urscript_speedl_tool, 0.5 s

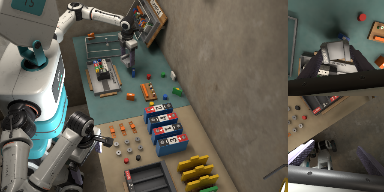R -151 919 470, 0 100 0, -38 0 -92, 128. L -39 1072 1243, 1 100 1, 61 0 -79, 75. Base. Camera 1187, 4 75 66, 100 -6 0

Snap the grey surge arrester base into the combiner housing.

speedl(in_tool([0.000, 0.000, 0.000, 0.00, 0.00, 0.00]), a=5) # right
rq_move(0) # right
speedl(in_tool([-0.243, -0.005, -0.019, 0.00, 0.00, -1.78]), a=5) # left
rq_move(123) # left
set_base([0.000, 0.000, 0.000])
